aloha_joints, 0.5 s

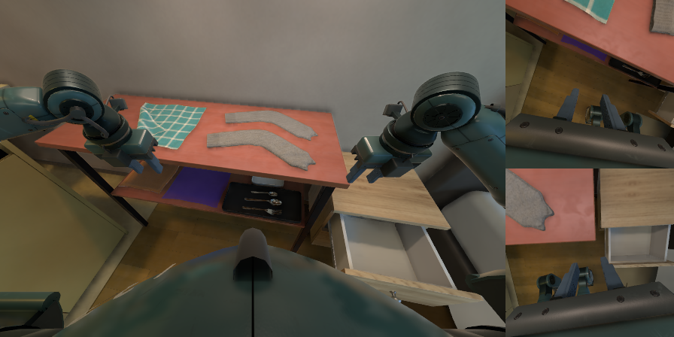R joints 48 57 -31 131 77 -115 57, 371 -264 857, 18 0 -98, 0 -100 0, 40. L joints 99 68 -92 125 -94 86 -123, 406 270 853, 21 0 -98, 0 -100 0, 40. Torso joints 244. Base. Head 0 47. Camera 109 0 1171, 68 0 -73, 0 -100 0
[1.724, 1.193, -1.608, 2.186, -1.643, 1.507, -2.147, 0.37, 0.834, 0.988, -0.538, 2.284, 1.338, -2.013, 0.999, 0.36, 0.244, 0.000, 0.000, 0.000, 0.000, 0.822]

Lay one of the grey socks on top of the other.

[1.730, 1.193, -1.614, 2.185, -1.642, 1.506, -2.147, 0.37, 0.833, 0.990, -0.537, 2.286, 1.338, -2.010, 0.999, 0.36, 0.273, 0.000, 0.000, 0.000, 0.000, 0.822]
